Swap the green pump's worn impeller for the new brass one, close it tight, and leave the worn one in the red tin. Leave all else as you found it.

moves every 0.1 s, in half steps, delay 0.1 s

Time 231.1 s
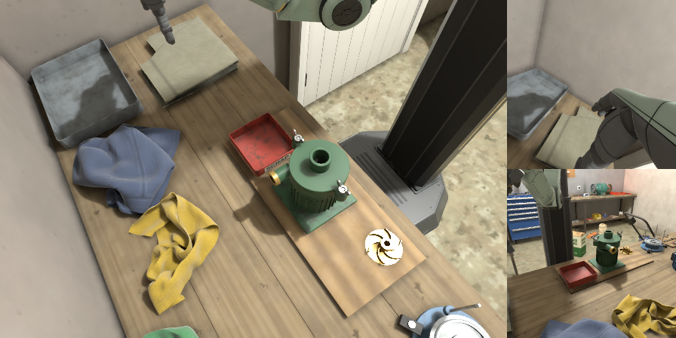C561 R432620423490599502452494587115t519487648i527625649m505626650r484626645e534601403

hold
Rm500498500
Ri497500500m500477498r500488501
Ri495500500m501448482r500451492
Ri493500499m502436455r502430465
Rm502454450r503441438
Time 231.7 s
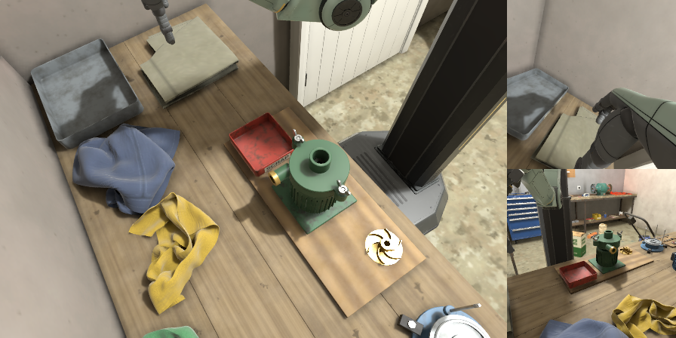C561 R432620423489599502452494587106t519487648i525625649m505599646r484607646e534601403

Rm502480464r504472445
Rm501495486
Rm500498492r500500491
Ri500501500m500500494
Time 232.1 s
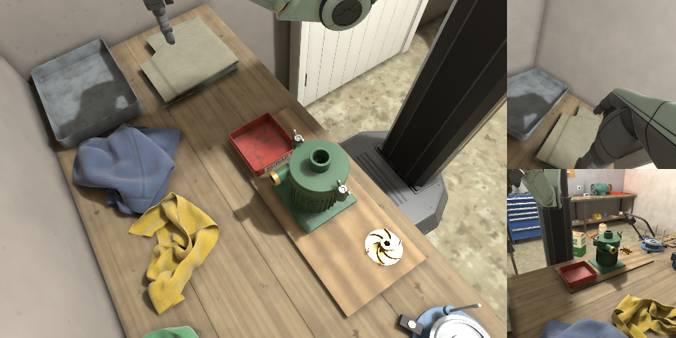C561 R432620423489599502452493587081t520487647i520621650m508553595r487548581e535601403

R504504491498496499500t500503501i500497500m500500496
R511510478498490496500t500507501i500494500
R523518460498478493500t500510501i500491500
R534524438496468492500t500511500i500490500
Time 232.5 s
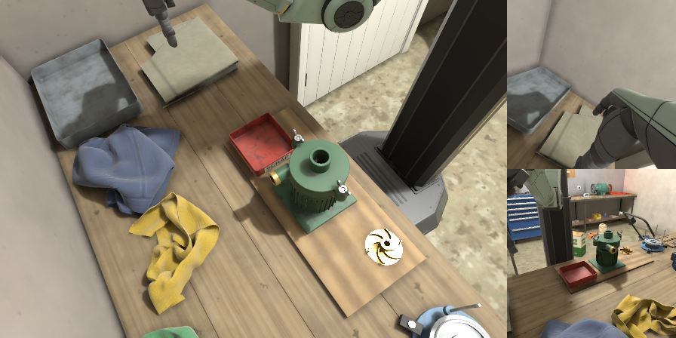C561 R433621421491600500449495586076t520490648i520617650m508553590r487548580e536602403

R546530422494460491500t500510500i500490500
R553530417496456489500t500510500i500489500
R560528417496454489500t500511500i500489500
R564524418494452491500t500511500i500489500
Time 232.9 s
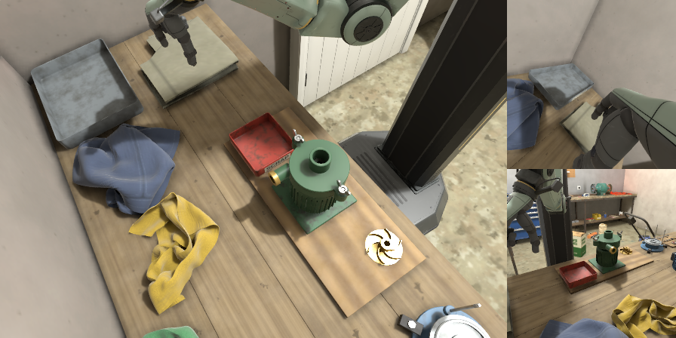C561 R444628403499600496424502564053t520505649i520602650m508553590r487548580e545608400

R569522422496450492500t500511500i500490500
R572520424496448492500t500510500i500489500
R577516425496448495500t500510500i500495500
R580512430498448496500t500510500i500495500
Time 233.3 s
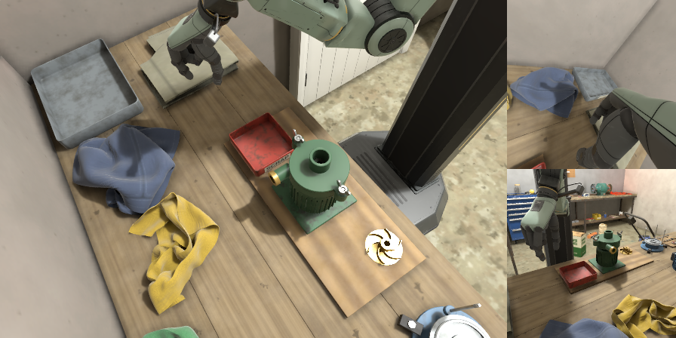C561 R460632385506600495405508531033t520519649i520589650m508552590r487548580e557615399

R583508433497448498500t500504499i500493499m500500499r500500499
R588504436498448499500t501521495i503474493m500500497r500500497
R591500439497446500500t500499500i500499500m500500501r499500500
R593498443499444502500t500499501m500500501r500500501
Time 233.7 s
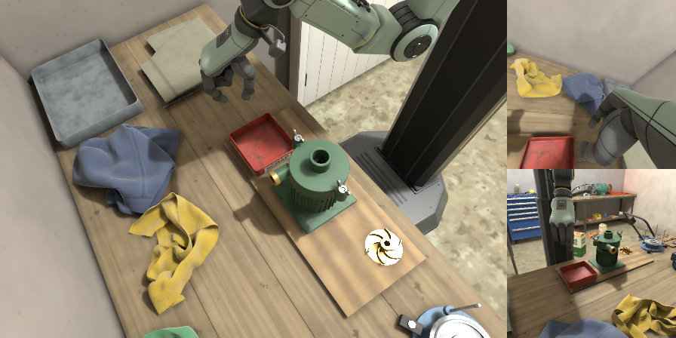C561 R479634371508600498401508492009t520534647i522572647m508552588r487549578e571621399

R596496449498444503500t499493502
R598492453498446503500i499504501
R594488458498450506500
R586488465498454506500
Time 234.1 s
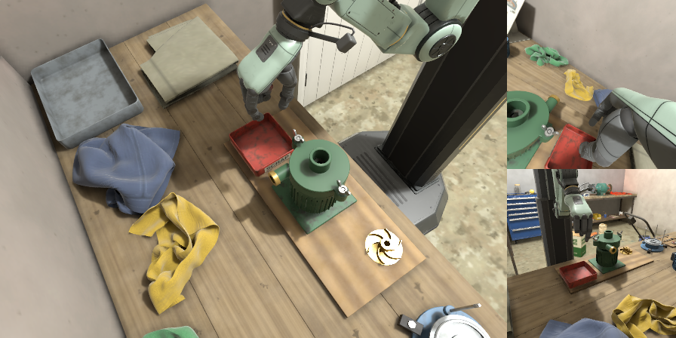C561 R500632360504600500412504453021t519528648i520584650m508552590r487549580e585624402

R568490476499464504500
R546492485498474503500
R524496491499484502500
hold
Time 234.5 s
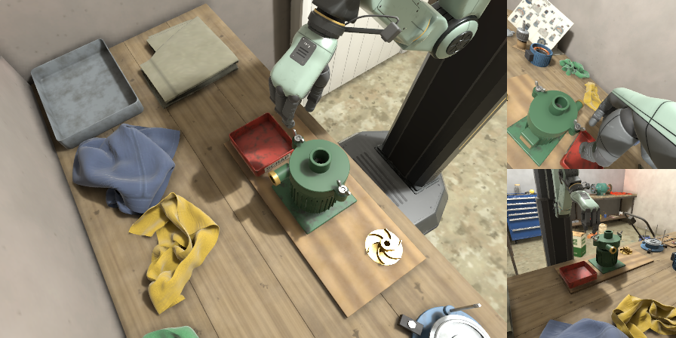C561 R513630355499600500426500432021t519528648i520584650m508552589r487549580e594626405

hold
R500502497
R504510488
R507518478498502499500
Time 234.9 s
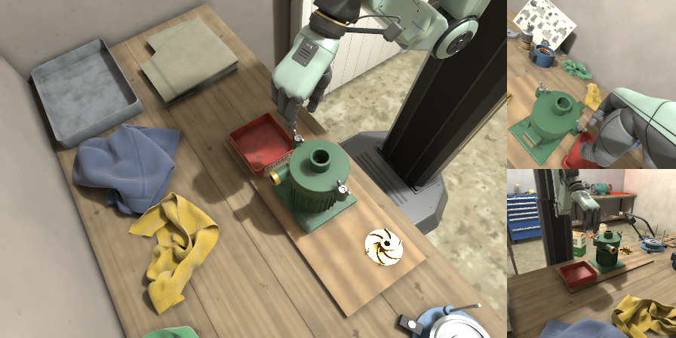C561 R513630354500600500427500432021t519528648i520584650m508552589r487549580e595626405

R508526473
R506532475500500497500
R505528484
R505520494
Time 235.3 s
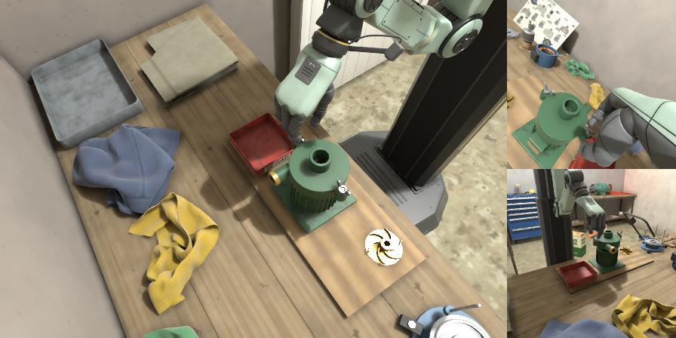C561 R515636349501600500427501432021t519528648i520584650m508552589r487549580e597626405

R512510497
R521502498
R525500504
R524500508
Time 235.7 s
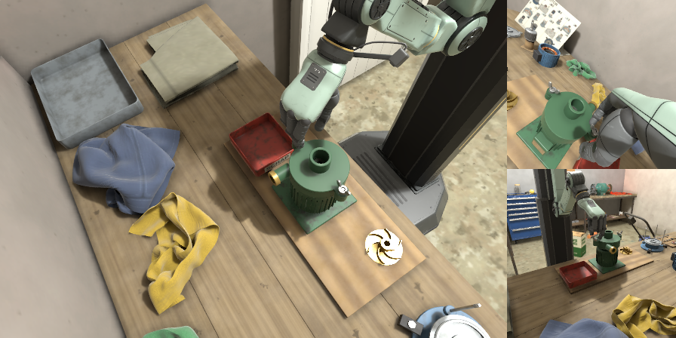C561 R518638348501600500427501432023t519528648i520587651m508552589r487549580e600626407

R521500518i500497499
R517500528500500500500i500496499
R501500538
R484500541i500496499
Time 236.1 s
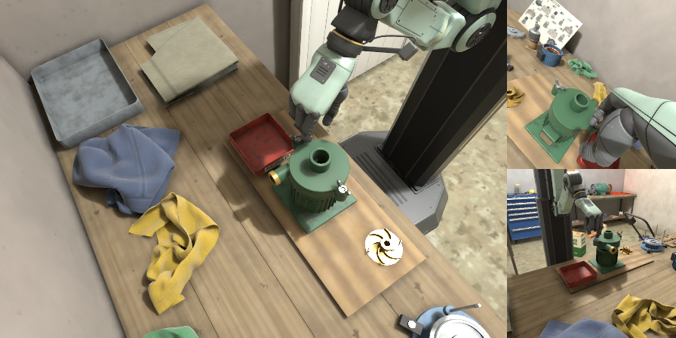C561 R522638353501600500427500432022t519528648i520586650m508552589r487549580e605626410

R467500528i500496499
R454500511
R456500489
R466500469i498503501
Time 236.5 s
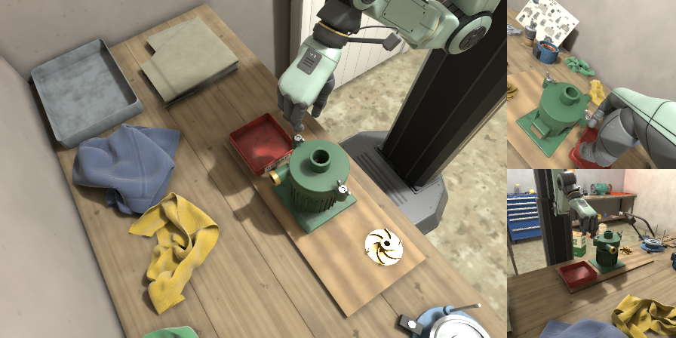C561 R515638357501600499427500432019t519528648i521579649m508552589r487549580e602626408

R488500456i498506501
R509500454i498508502
R531500466i498507501
R545500484i499504501
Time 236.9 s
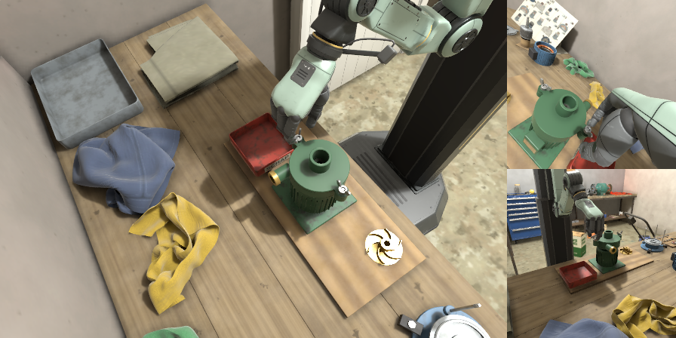C561 R513638350501600500426501432022t519528648i520585650m508552589r487549580e597626406

R544498508
R533498530i499498500
R512500541i500495499
R490500543i500493499
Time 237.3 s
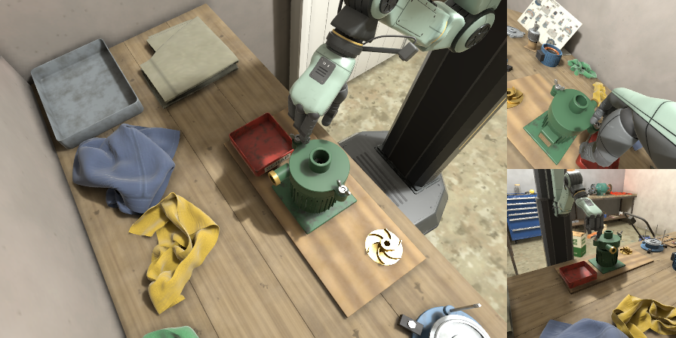C561 R521638351501600500427500432025t519528648i519591651m508552589r487549580e604626409

R469500532i500493499
R455500514i500495499
R454500491
R462500471
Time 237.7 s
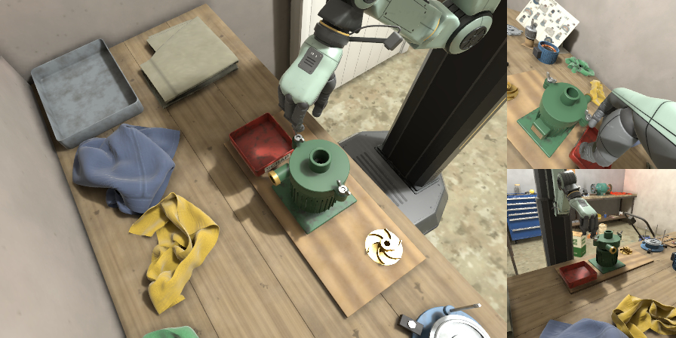C561 R515638357501600499427500432019t519528648i520580649m508552589r487549580e603626408

R483500460i498505501
R505500454i498507501
R528500463i498508501
R543502480i498506501
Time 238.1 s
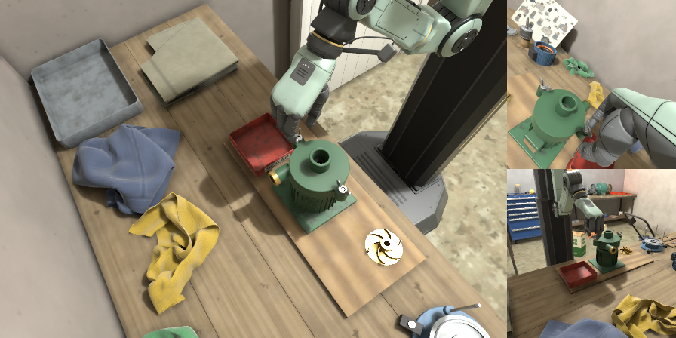C561 R513638350501600500426501432021t519528648i520583650m508552589r487549580e597626406

R544500505i499501500
R535498526
R514498541i500496500
R492500544i500494499
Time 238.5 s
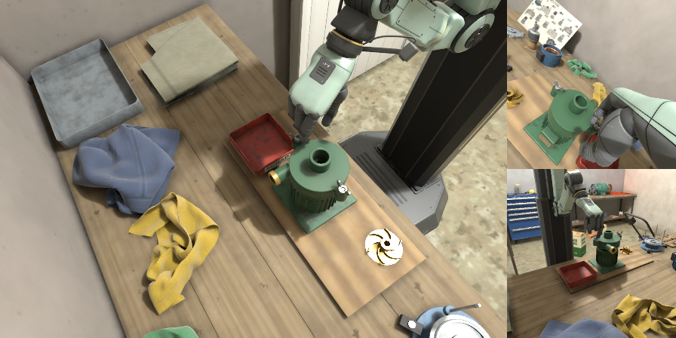C561 R522638352501600500427500432024t519528648i519590651m508552589r487549580e604626409

R470500533i500493499
R458500516i500494499
R455500494
R459500474
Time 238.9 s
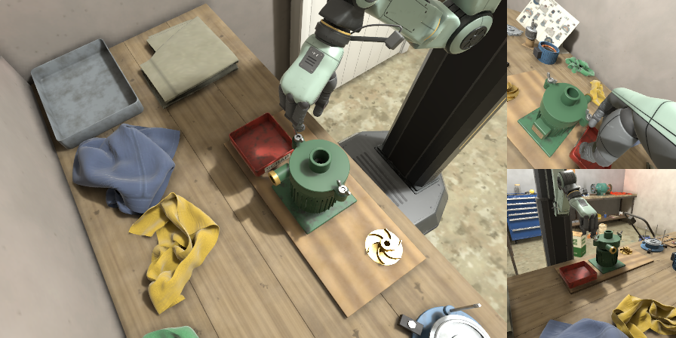C561 R516638357501600499427500432019t519528648i520580649m508552589r487549580e603626408

R478500459i498504501
R502502454i498507501
R524500461i498509501
R541500476i498508501
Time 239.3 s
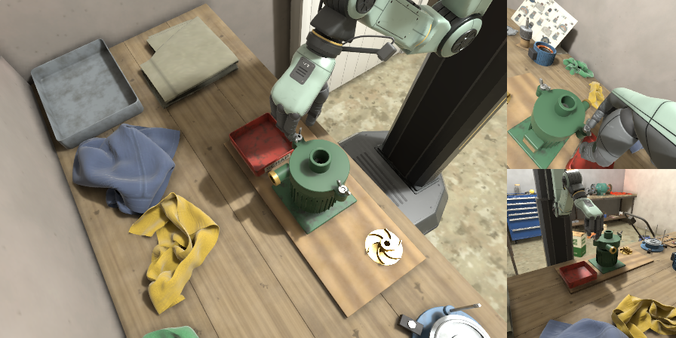C561 R513637350501600500426501432020t519528648i520582650m508552589r487549580e597626406

R544500501
R538500523
R517498540i500496500
R495498544i500494499
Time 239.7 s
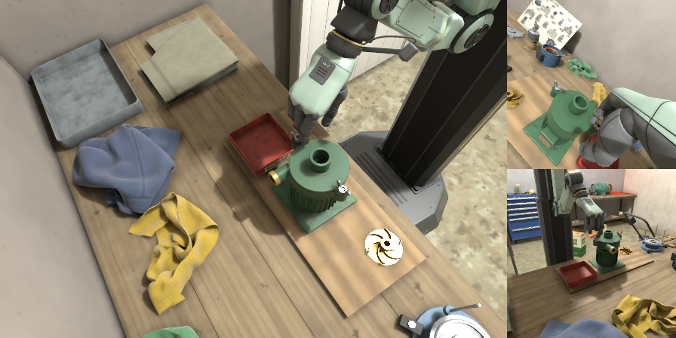C561 R521637352501600500427500432024t519528648i519591651m508552589r487549580e604626409

R474500535i500493499
R458500519i500494499
R455500496
R460500477
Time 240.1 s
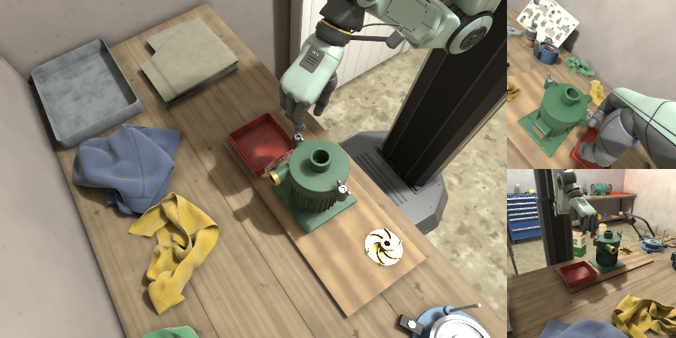C561 R516637357501600499427500432020t519528648i520580649m508552589r487549580e603626408

R476502462i498504501
R498502453i498506501
R519500462i498507501
R531500476i498505500
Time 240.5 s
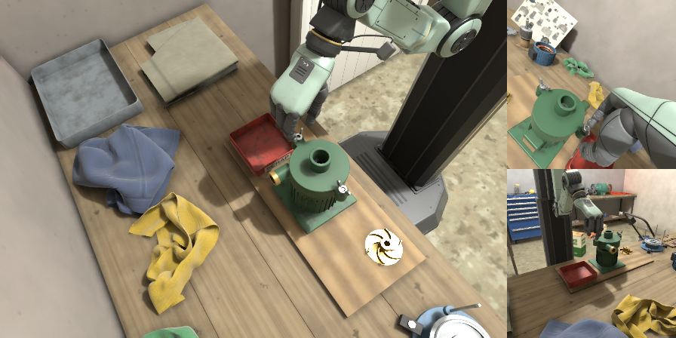C561 R513637351501600500427501432021t519528648i520583650m508552589r487549580e597626406

R530498490i499502500
R523498500
R513500502i499497500
Ri500497500
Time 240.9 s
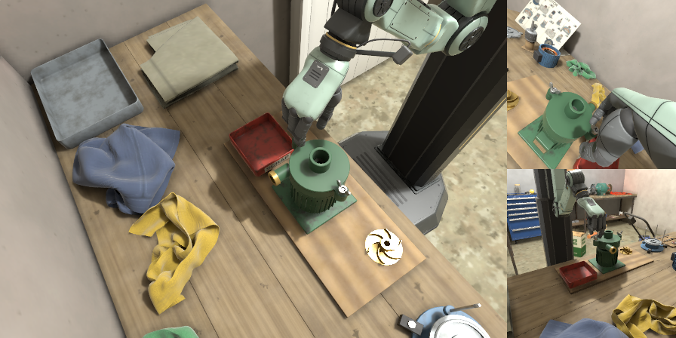C561 R518637349501600500427501432023t519528648i519588650m508552589r487549580e600626407

hold
Ri500498499
R496500499500498500500t500501500i500496499
R477498500496488505500t500504500i501494500
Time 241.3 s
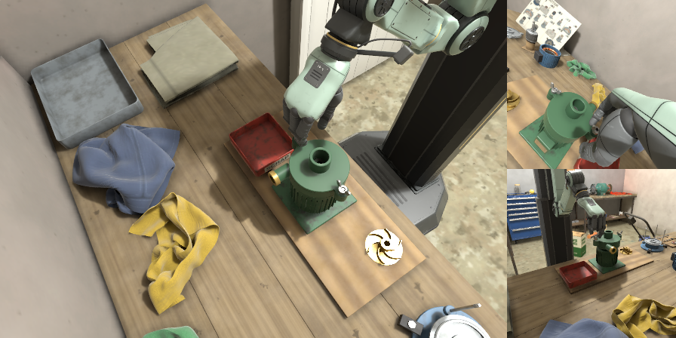C561 R518637349501600500427501432022t519528648i520585650m508552589r487549580e601626407

R457498500492476507500i500496500
R452500507491472508500t500504500i500496500
R459500512491474508500t500503500i500495500
R478500509496484505500t500503500
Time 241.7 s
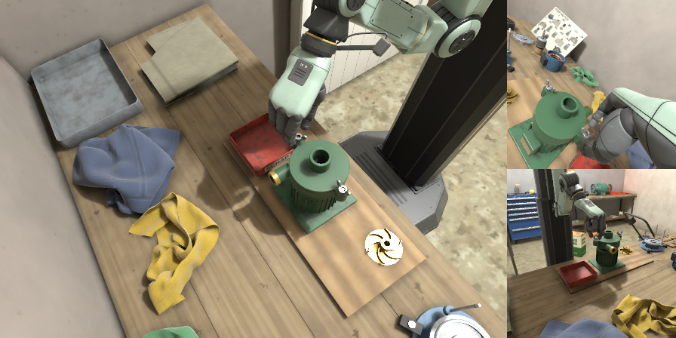C561 R510637349496600494440493421015t519532648i520580650m508552589r487549580e596626406

R495500504499496502500t500504500i501495500
Rt500504500i501495500
Rt500504500i501495500
Rt500504500i500495500
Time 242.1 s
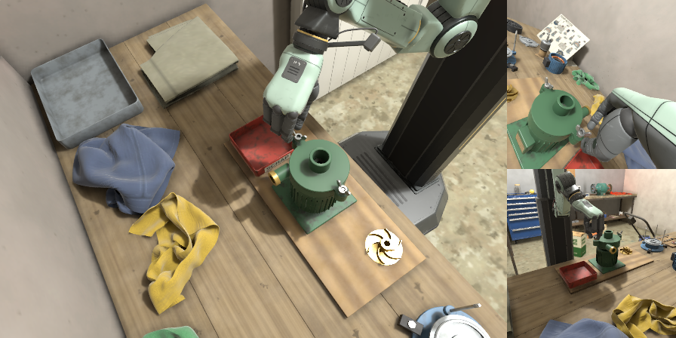C561 R508637350495600493443491418007t520536648i521574650m508552589r487549580e594626405

Rt500504500i500495500
Rt500504500i501495500
Rt500504500i501495500
Rt500504500i501495500
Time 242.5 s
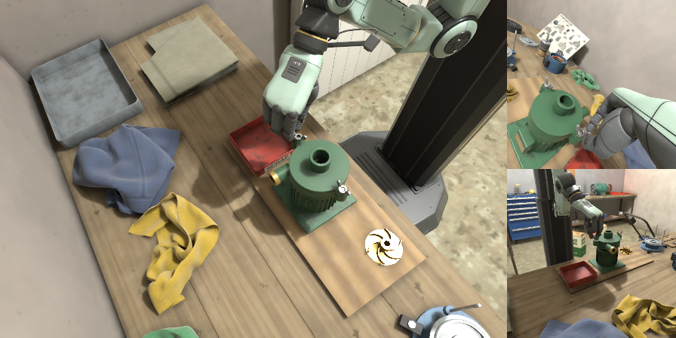C561 R508637350495600493443491418000t520541649i522568650m508552589r487549580e594626405

Rt499504500i500495500
Rt500504500
Rt499500500i500498499
Rt501504499i501494498m500500499r500500499
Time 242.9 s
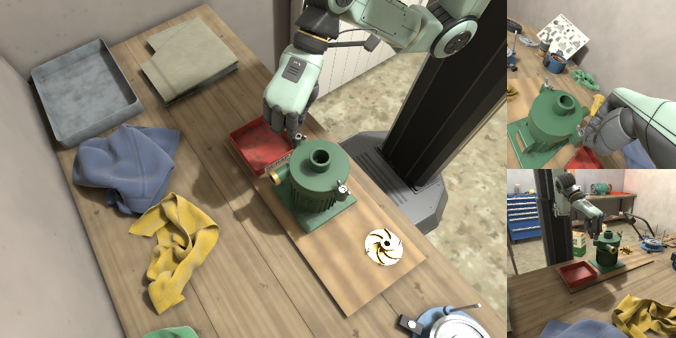C561 R508637350495600493443491418000t519544649i522564651m508552589r487549580e594626405

Rt501507498i502491497m500500496r500500496
Rt501510496i502489496
Rm500500496r500500496
R502498501t501510497m500500496r500500497
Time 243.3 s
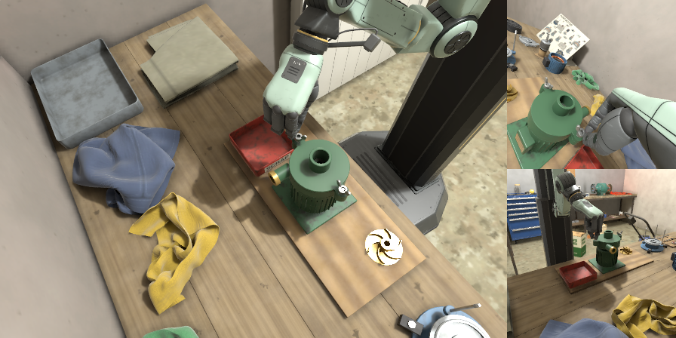C561 R508637350495600493443491418000t520545648i523563650m508552586r487549577e594626405

R502488501m500500496r500500497
R500478500m500500496r500500497
R502468491500502500500m500500496r500501497
R505462476500508500500
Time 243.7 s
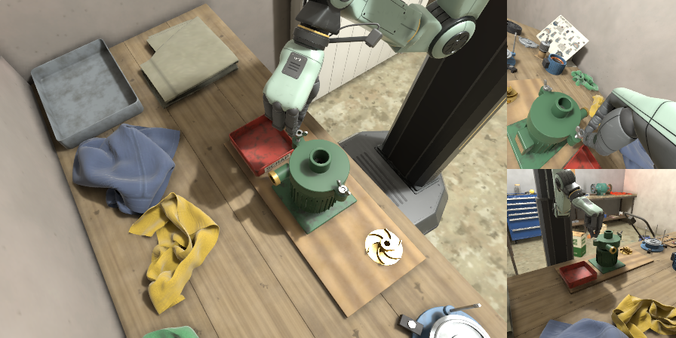C561 R508634350495600493443491418000t519545648i522563650m508552581r487549572e593626405

R510464450500512500500m500500497r500501497
R514472425500516500500
R519486409500520500500m500501498r500501497
R522500401500520500500
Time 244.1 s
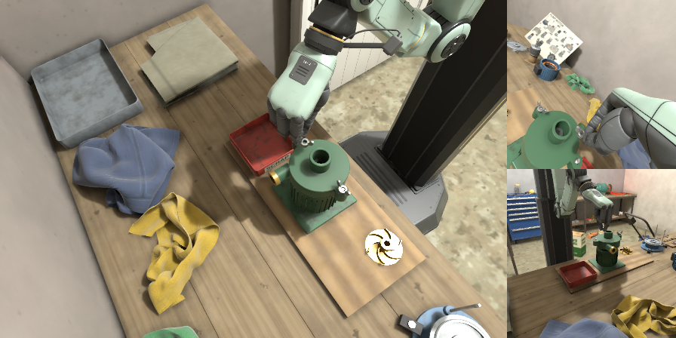C561 R511627337494600494435492425000t519545648i522563650m508552577r487550569e589625401

R523514402500520500500
R525528406499522502500
R526542412497522500500
R530554417497520500500
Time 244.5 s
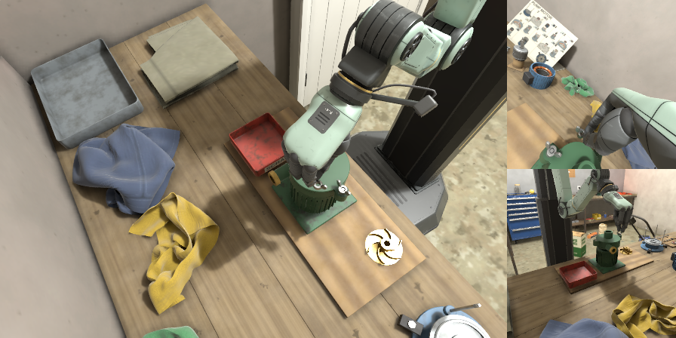C561 R516631316493600495423492437000t519545648i522563650m508553576r487551567e588624395

R530564427499520502500
R529574434499522502500
R529580442500522500500
R528584449500520500500
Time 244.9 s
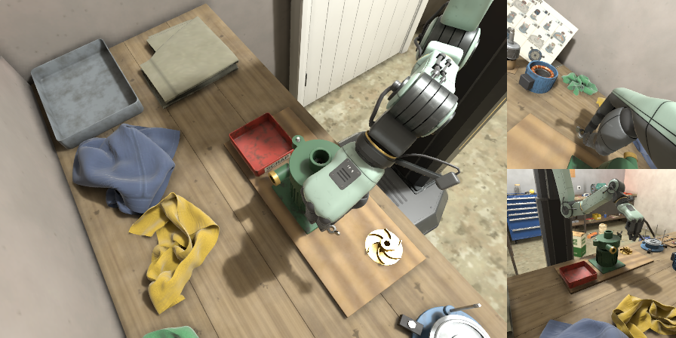C561 R522646300492600496414492450000t519545648i522563650m508553576r487551567e591624390

R527584458497520500500
R525582466497518500500
R520576477500516500500
R516566485500514500500
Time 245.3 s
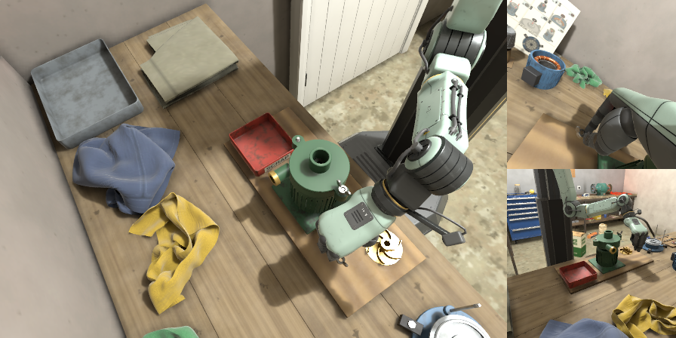C561 R528664291492600497407491463000t519546648i522563650m508553576r487551567e592623387

R509554492500510500500
R504542495500506500500
R501530498
R500520503
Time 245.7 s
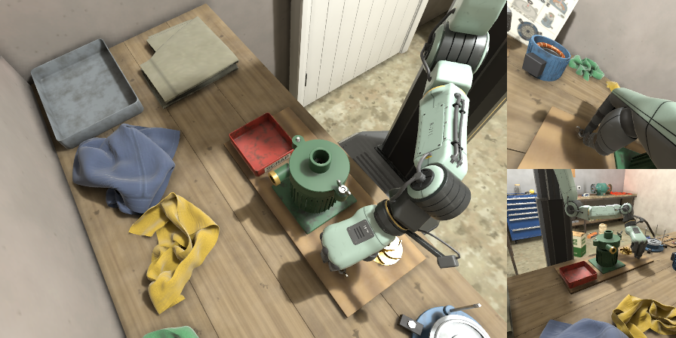C561 R530675289492600498405491470000t519545648i522563650m508553576r487551567e593623384

R500510503
hold
R500500500
hold
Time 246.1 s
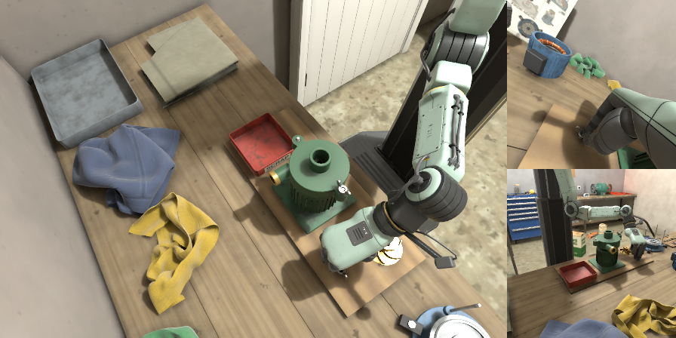C561 R530677289492600498405491470000t519546648i522563650m508553576r487551567e593623385

Rt502507498i501492498r500501500
R500498500t501502499i501497499
Rt500499500i500500499r500499500
Ri500501500r500499500
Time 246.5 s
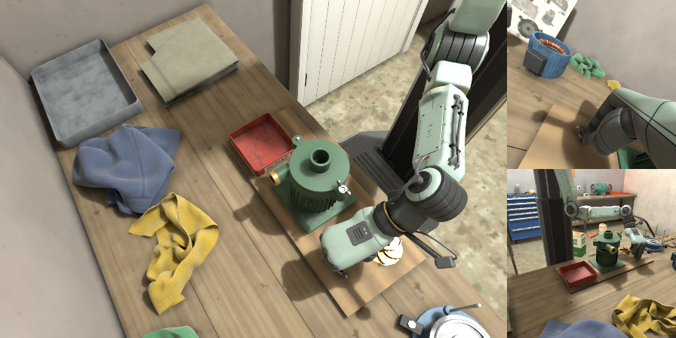C561 R530676289492600498405491470000t519544649i523562650m508553576r487551567e593623385

Rt500501499i499504500
Ri499504500
R500498500t500499500i499507500
R500496500t500495500i498515499m500499504r500499503
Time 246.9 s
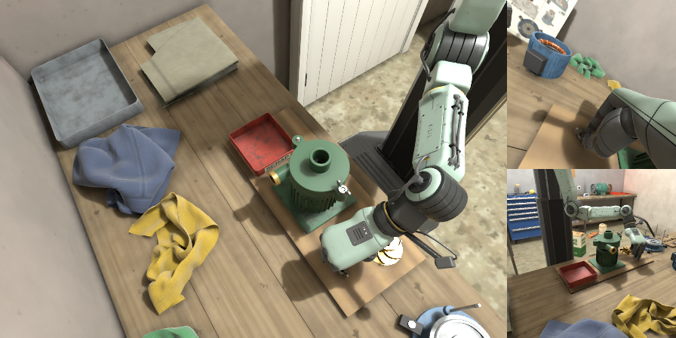C561 R530676289492600498405491470000t519542649i523561650m508553576r487550567e593623385

R500492500t500490500i498518498m500500507r500499506
R500486500t500489500i498515500m500497506r500497508
R499476502t501489500i499511501m500500507r500499507
R499456504500494500500m500500506r500500506
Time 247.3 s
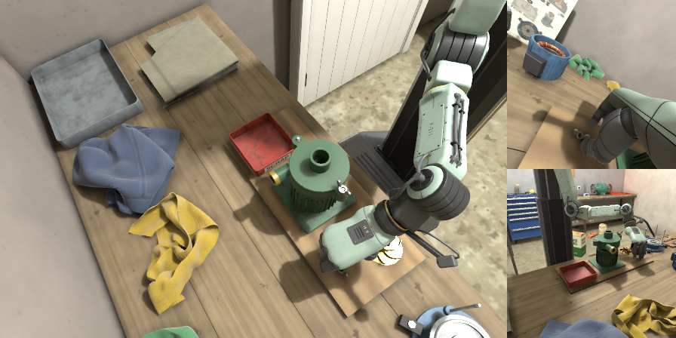C561 R530674289492600498405491470015t519532649i520580649m508551583r487548575e593623385

R501438508500488497500t500497500m500502504
R502420514501482496500t500501500m500500503
R503406520502480497500t500501500m500500502r500500501
R505402526502478497500
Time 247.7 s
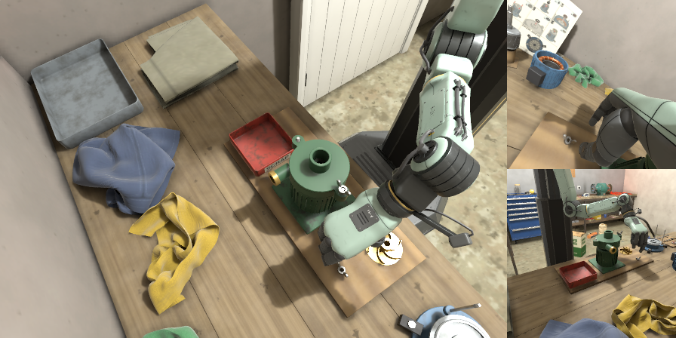C561 R530659292494600497409493460022t520528649i520585650m508552589r487549579e593623387

R506404532504476495500
R507408540504476495500
R507416550504478495500
R507438560504480495500
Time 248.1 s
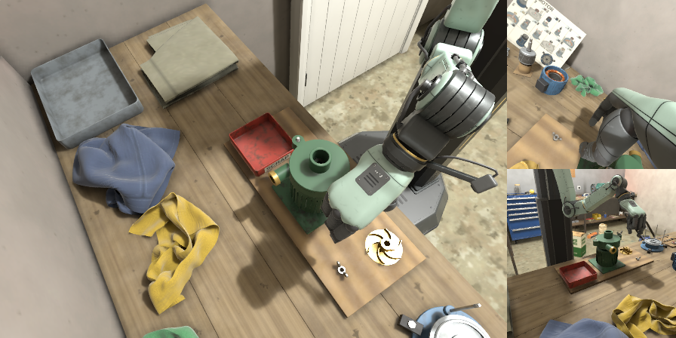C561 R532638300496600498417496445021t520528649i520585650m508552589r487548579e592624388

R505464566502482497500
R501492568502484497500
R498512566502484497500
R497516550502488497500
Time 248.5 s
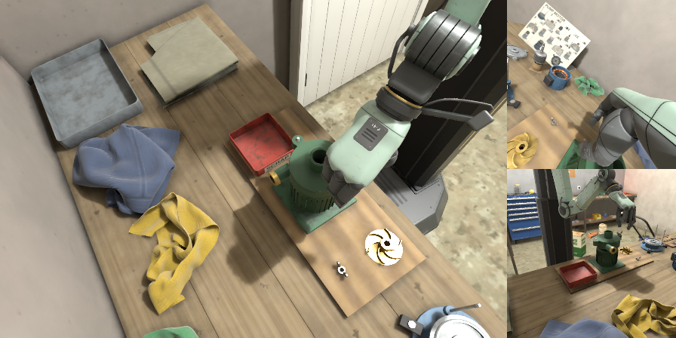C561 R533632314499600499425498434021t520528649i520585650m508552589r487548579e593625395

R497512530502494497500
R498506513501498498500
hold
hold
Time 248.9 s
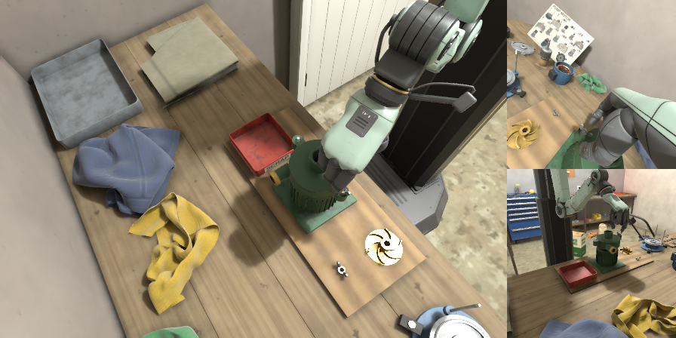C561 R532634320500600499428500430021t520528649i520585650m508552589r487548579e595625400

hold
R508508493
R514518488502498501500
R512520491
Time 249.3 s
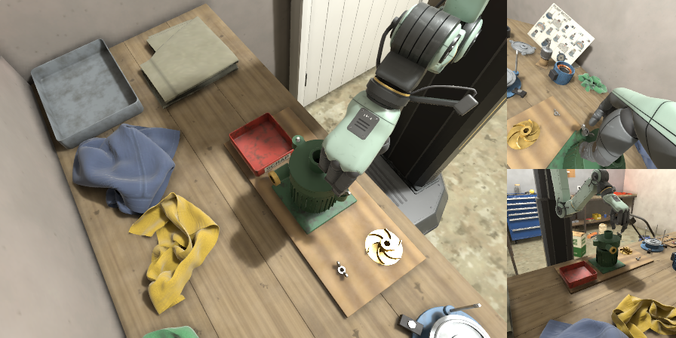C561 R533635319500600500428500430021t520528649i520585650m508552589r487548579e596625400

R508518496
R512510497
R520504497
R525500504
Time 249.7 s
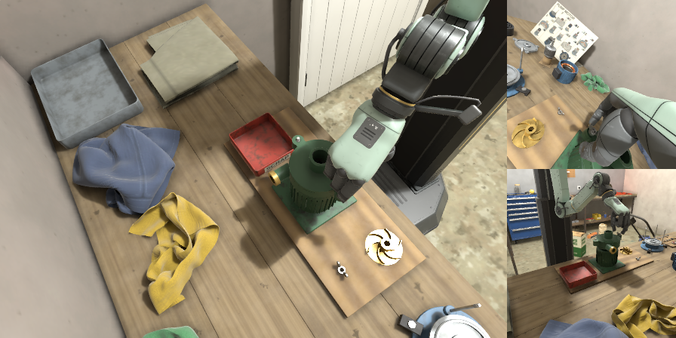C561 R536638318500600500429500430022t520528649i520586650m508552590r487548579e597626402

R526500509i500497500
R523500520
R516500529i500495499
R501500538i500494499
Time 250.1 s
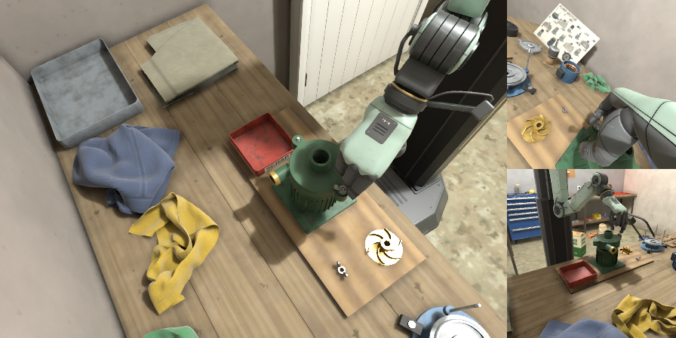C561 R541638321499600500429500430023t520528649i520587651m508552590r487548579e600626405

R483498540
R467498528
R456500509
R458500486i499500500
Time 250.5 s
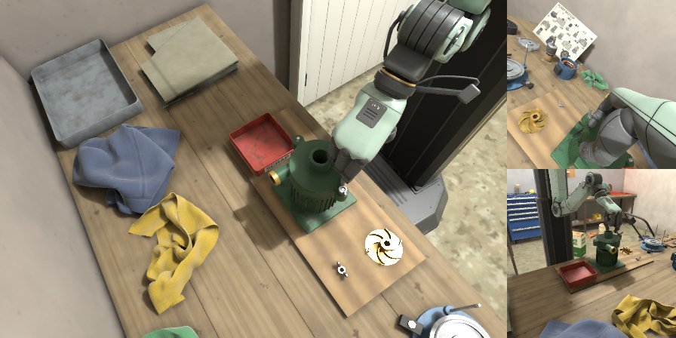C561 R538638327500600500429500429020t520528649i521581650m508552590r487548579e602626409

R468500469i498503500
R490502457i498505501
R511502456i498508501
R532500467i498508501
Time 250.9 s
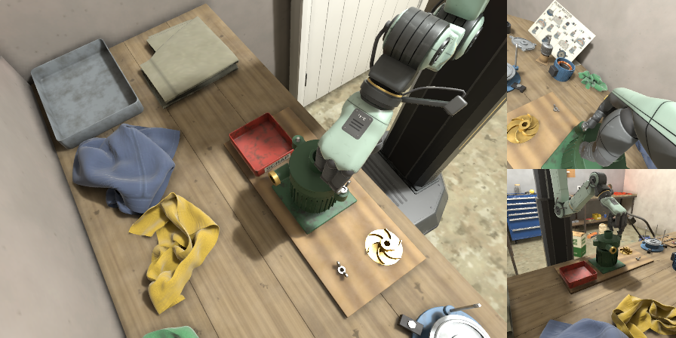C561 R532638321500600500429500430018t520528649i520579649m508552590r487548579e597626403

R545500484i498506500
R544500508i499501500
R534500531i499498500
R513500542i500495500
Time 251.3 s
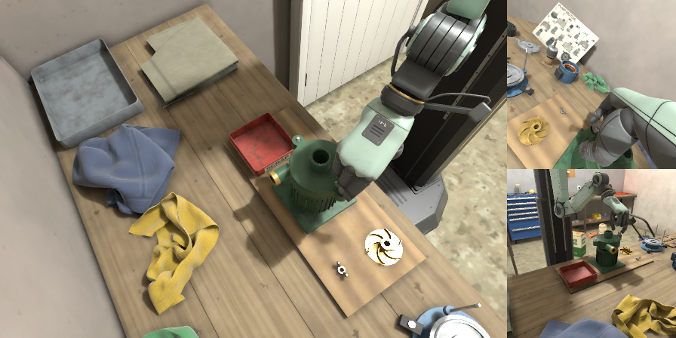C561 R539638319499600500429500430024t520528649i519590650m508552590r487548579e599626404

R490500543i500493499
R470500530i500492499
R458500513i500495499
R454500491i499498500
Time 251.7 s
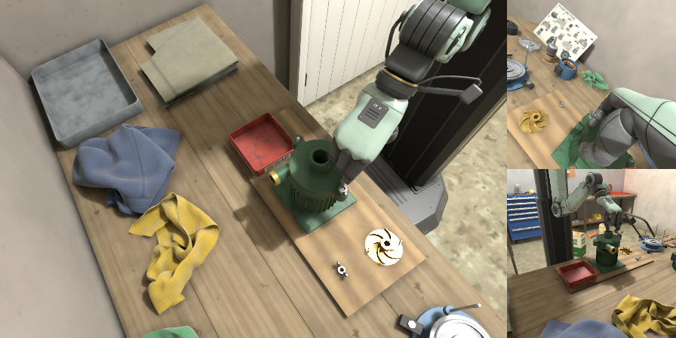C561 R537638327500600500429500429020t520528649i520582650m508552590r487548579e602626409

R463500472
R484500458i499504501
R505500454i498507501
R528502463i498509501
